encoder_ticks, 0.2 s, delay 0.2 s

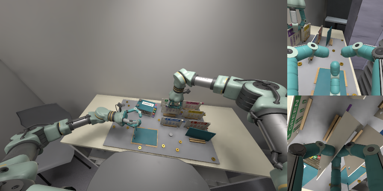R joints 92 22 -103 77 -113 93 26, 578 -124 123, 0 0 -100, -100 1 0, 0, tips 0 -8 132, 6 5 132, -5 5 132. L joints 40 53 -64 105 -36 50 -166, 411 70 172, 0 -100 0, -77 0 64, 25, tips 0 20 133, 18 -10 132, -17 -10 132. Torso joints 367. Base. Camera 109 13 629, 74 11 -67, 15 -99 0
3095,2301,873,2922,760,3110,2347,0,0,-8,132,6,5,132,-5,5,132,2498,2646,1316,3238,1640,2621,156,25,0,20,133,18,-10,132,-17,-10,132,367,0,0,2048

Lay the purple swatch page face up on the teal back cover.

3172,2204,826,2749,909,3367,2122,16,0,10,116,-16,-9,107,17,-10,107,2498,2646,1316,3239,1639,2621,156,25,0,20,133,18,-10,133,-18,-11,133,367,0,0,2048
